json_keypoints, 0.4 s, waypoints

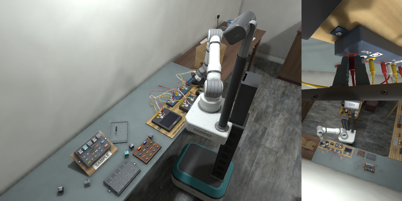R 366 -335 62, 56 45 -69, -62 78 1, 9. Base. Camera -178 1125 1279, 40 -61 -68, -85 -52 -4
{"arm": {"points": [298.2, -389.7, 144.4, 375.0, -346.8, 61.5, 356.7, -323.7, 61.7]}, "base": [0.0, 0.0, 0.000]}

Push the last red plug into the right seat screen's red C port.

{"arm": {"points": [298.5, -389.2, 145.3, 378.9, -352.9, 60.9, 351.3, -318.0, 61.4]}, "base": [0.1, 0.0, 0.000]}
